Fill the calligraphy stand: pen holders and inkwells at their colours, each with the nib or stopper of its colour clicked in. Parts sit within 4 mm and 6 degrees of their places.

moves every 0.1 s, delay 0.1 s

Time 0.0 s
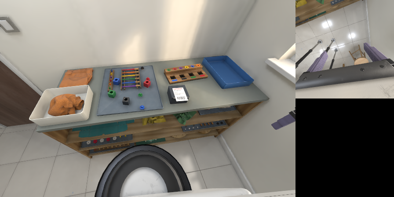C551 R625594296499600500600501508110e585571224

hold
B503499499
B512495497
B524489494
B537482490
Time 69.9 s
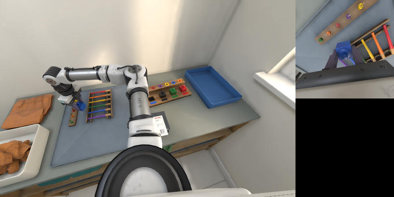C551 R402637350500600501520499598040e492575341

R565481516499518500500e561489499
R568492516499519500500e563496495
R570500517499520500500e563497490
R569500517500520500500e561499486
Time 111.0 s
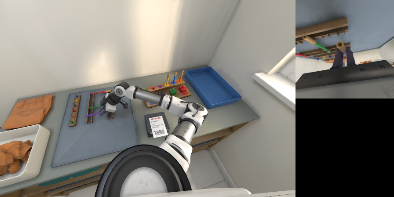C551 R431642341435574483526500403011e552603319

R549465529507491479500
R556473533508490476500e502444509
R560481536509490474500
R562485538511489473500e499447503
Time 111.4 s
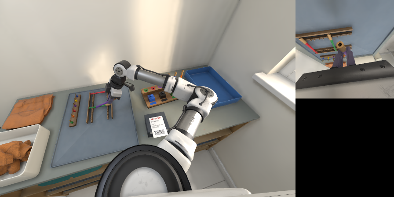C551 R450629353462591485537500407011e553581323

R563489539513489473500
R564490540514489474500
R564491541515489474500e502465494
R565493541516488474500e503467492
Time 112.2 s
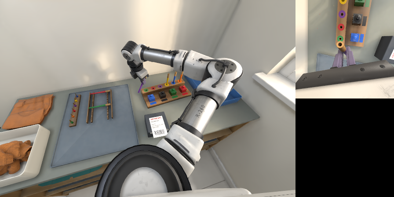C551 R500622384527593524564500423011e556555317

R557501539519489480500
R549507533517490483500
R534513523512493488500
R519516513507496493500
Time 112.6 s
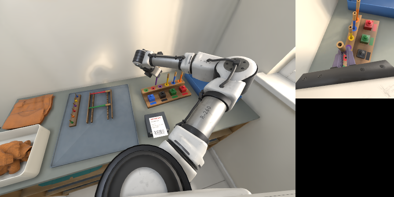C551 R521623399544575549574500433011e561555313

R508514506e501505501
R503509502
R501504501
R500503500
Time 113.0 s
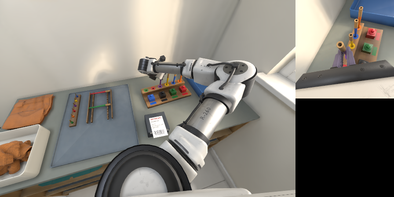C551 R524627401546571553576500435011e561556313

hold
hold
hold
R500502499500500499500
R500505499
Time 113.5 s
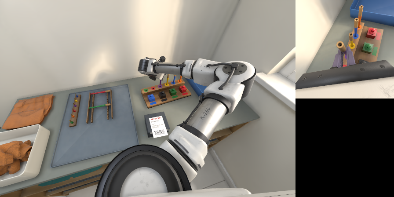C551 R524628401546571553576500435011e561557313

R500508499500500499500
R500509500
R500511500
R499514500
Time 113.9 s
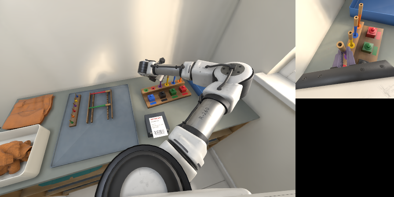C551 R524630401547571553576499435011e560558314

R500518500e498508504
R500519501
R501517500
R500514500
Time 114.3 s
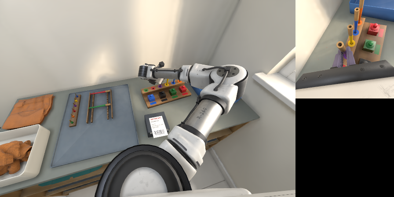C551 R524637401547571553576499435011e560561315

R500509500
R500505500
hold
hold
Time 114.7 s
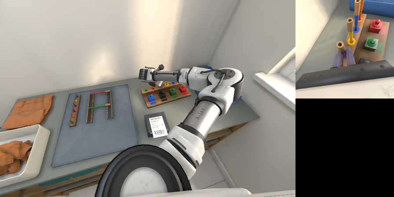C551 R524641401547571553576499435011e560564316

R500501500500500500519
hold
hold
hold
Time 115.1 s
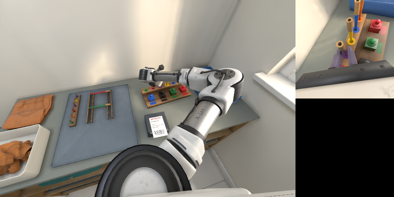C551 R524641401547571553576499435025e560564316

hold
hold
R498496497
R494490493
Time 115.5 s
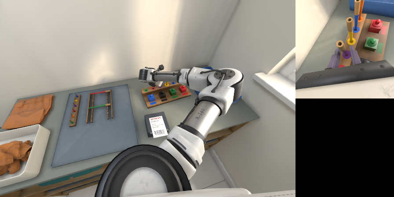C551 R524641401547571553576499435030e560564316

R491477491e499484497
R490462492499501501500e498475495
R482453495495503504500e494473498
R467455495489505510500e486479506
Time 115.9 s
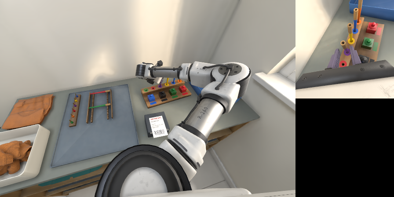C551 R519627398546573551575499434030e559556315

R450468495484508515500
R438484494481511519500
R431498494480512522500e466517530
R429507493480512524500e465522529
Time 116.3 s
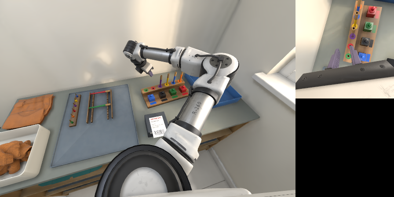C551 R500619396534589529567499426030e552555321

R428511493482512525500e467527526
R429515493483512525500e470532522
R429517495484511526500e472534518
R429518495485511526500e473537515
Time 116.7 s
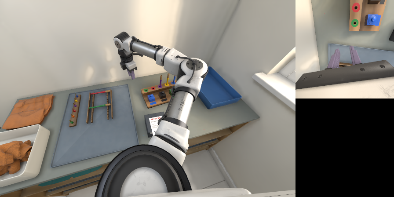C551 R471623393504600502554500416030e538565331

R429518496486512527500e475537512
R429519496487512527500e477541508
R430520497489512528500e480543505
R430520498491511528500e482544501
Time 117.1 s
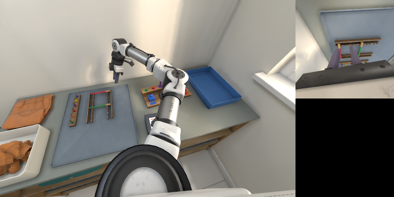C551 R442630391467593485540499408030e527580336

R437523499492510526500
R447527500494509522500
R462529500496507516500
R478525500499504510500
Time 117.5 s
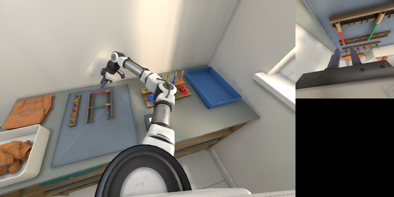C551 R419640390436575482527499404030e519597336

R492518501
R498511501
R500506500500501500500
R500503500
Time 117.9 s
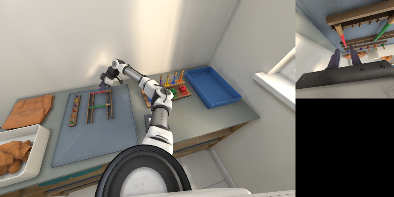C551 R415647390432571483524500403030e517605335

hold
hold
hold
R500508500
R499517500e499505498
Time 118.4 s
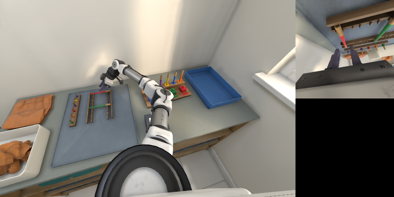C551 R415647390432571483524500403030e517606335

R499524499e498508497
R500524500e497509497
R500518500
R500511500
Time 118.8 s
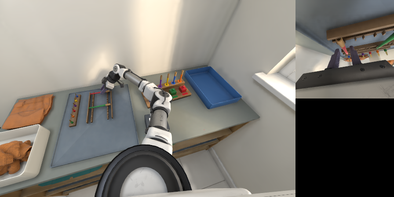C551 R415656390432571483524500403030e516608334

R500505500
hold
hold
R500500500501500500470
hold
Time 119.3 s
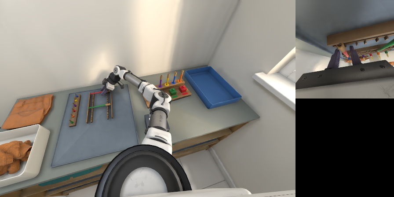C551 R415658390432571483524500403030e515610333

hold
hold
hold
hold
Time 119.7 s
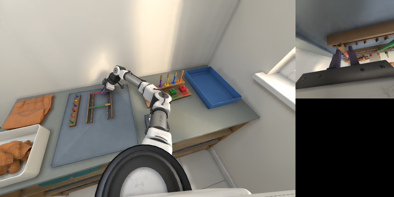C551 R415658390432571484524501403016e515610333

hold
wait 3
R500490500
R502478500
R508462500501498497500
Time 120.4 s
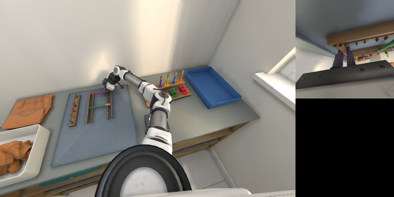C551 R415657390432571483524501403011e516610333

R518453500502495492500e509466509
R534451500504492485500e513452510
R549457500506489479500e515446508
R560466500509486474500
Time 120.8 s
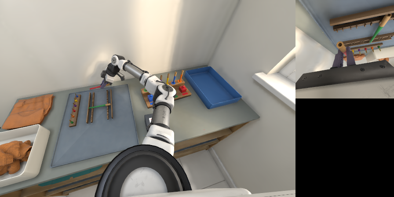C551 R424638390443581482531501405011e522592337

R566474502512485471500
R569479503514484471500
R570481504515484472500e523457492
R570482504516484473500e525457489
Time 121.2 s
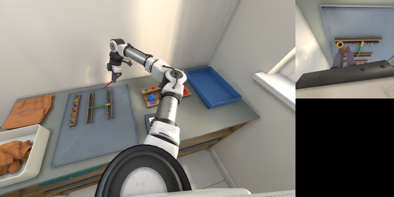C551 R450627391480598490551502414011e530575336

R569483505518484473500
R568486506520485474500
R567487506521485475500e536470476
R567491507522485477500e538472472
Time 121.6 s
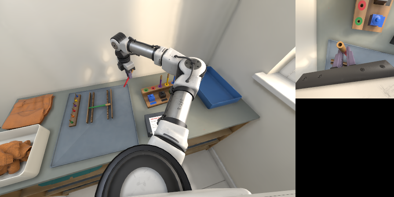C551 R474622393512599512566501425011e539564331

R565495507523484479500e539476468
R561504507523485481500e537486468
R553510506521487484500e534494470
R536515504515491489500e524503480
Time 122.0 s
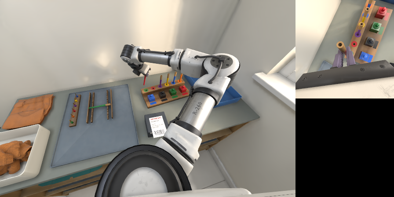C551 R500620396533583546581501441011e554555319

R520517502509494494500e513507490
R507515501e506508497
R503510500e501504500
hold
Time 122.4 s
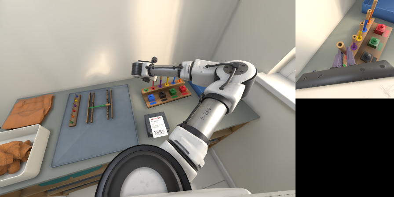C551 R511627397536571561586500449011e561557313

R500502500
hold
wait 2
R500502499500500499500
R500505499
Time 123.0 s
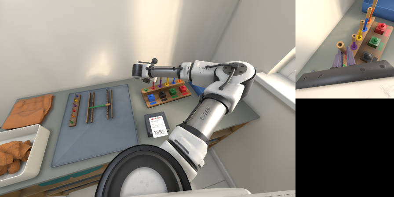C551 R511627397536571561586500449011e561557313

R500508499
R500509500
R500511500
R500514500
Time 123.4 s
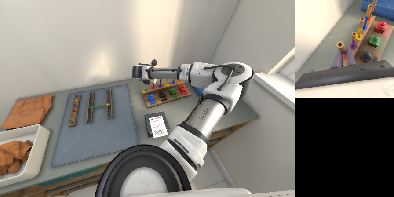C551 R511630397536571561586499449011e561558314

R500518500
R500519500e497509505
R500517500
R500513500
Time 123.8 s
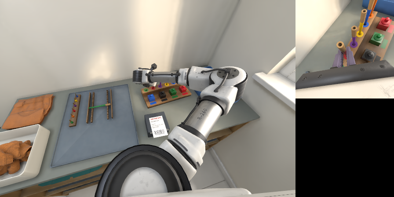C551 R511638397537571561586499449011e560563316

R500509500
R500505500
hold
hold
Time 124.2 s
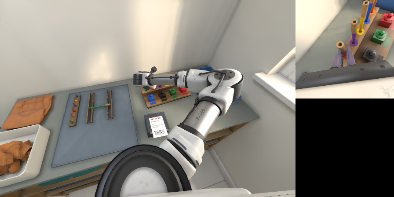C551 R511641397536570561586499449011e560565316

R500501500499500500519
hold
hold
hold
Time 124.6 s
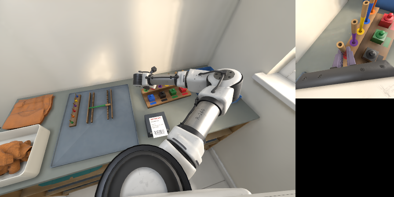C551 R511641397536571561586499449019e560565316

hold
R500500500
R498496497
R495490491
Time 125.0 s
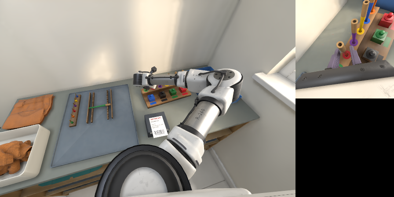C551 R511641397536571560586499449030e560565316

R491475488499501500500e499483497
R489459489498502501500e497474496
R479456489492505506500e491475501
R464468483484511512500e482487512
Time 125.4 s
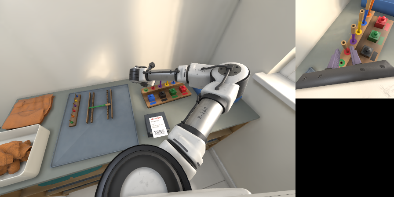C551 R506627392536574556585499447030e559557315

R449486477477514517500e475503522
R442502474475515520500e473516526
R440512474476516522500e476525524
R440516474477516523500e477531522
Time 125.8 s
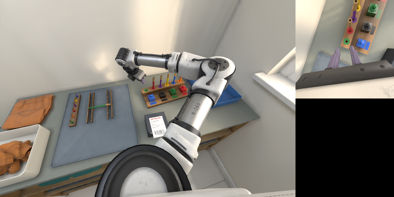C551 R484625382522595523572500431030e549561324

R439516475478516524500e482535517
R438515476480516525500e484538514
R437514477482516527500e489541509
R438513477483516528500e493545504
